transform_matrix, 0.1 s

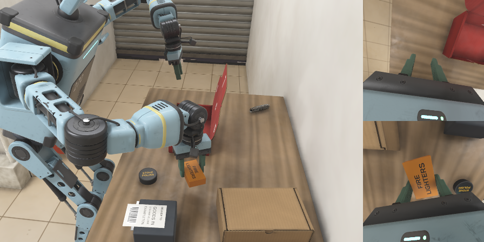R 543 -308 86, 3 -7 -100, -94 -35 -1, 54. L 460 218 163, 19 -1 -98, -5 -100 0, 41. Base. Camera 560 -1042 799, -6 82 -58, 100 7 1
right matrix: 0.347 -0.937 0.034 0.543 -0.935 -0.348 -0.073 -0.308 0.080 -0.006 -0.997 0.086; gripper: 0.054
left matrix: 0.980 -0.055 0.191 0.460 -0.054 -0.998 -0.012 0.218 0.191 0.001 -0.982 0.163; gripper: 0.041
base: 0.000 0.000 0.000

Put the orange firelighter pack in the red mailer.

right matrix: 0.489 -0.872 0.037 0.531 -0.869 -0.490 -0.069 -0.281 0.078 0.002 -0.997 0.097; gripper: 0.051
left matrix: 0.980 -0.055 0.191 0.460 -0.054 -0.998 -0.012 0.218 0.192 0.001 -0.981 0.163
